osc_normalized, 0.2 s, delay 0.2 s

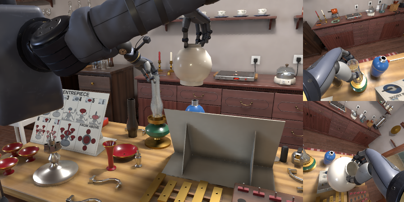R 560 -258 509, 3 6 -100, 97 -22 1, 49, tips 15 13 124, 21 76 125, 3 77 126, -12 70 121, -28 73 109. L 643 -18 332, 18 -46 -87, -94 -35 -1, 33, tips 15 -23 124, 21 -70 125, 4 -72 125, -12 -66 122, -28 -68 110. Base. Camera -260 -712 571, 75 60 -29, 62 -78 -2

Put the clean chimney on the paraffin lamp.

[0.000, 0.000, 0.000, 0.000, 0.000, 0.000, 0.28, 0.000, 0.000, 0.000, 0.000, 0.000, 0.000, 0.000, 0.000, 0.000, 0.000, 0.000, 0.000, 0.000, 0.000, 0.000, 0.001, -0.010, 0.001, 0.000, 0.000, 0.000, 0.61, 0.000, 0.000, 0.000, 0.000, 0.000, 0.000, 0.000, 0.000, 0.000, 0.000, 0.000, 0.000, 0.000, 0.000, 0.000, 0.000, 0.000, 0.000]
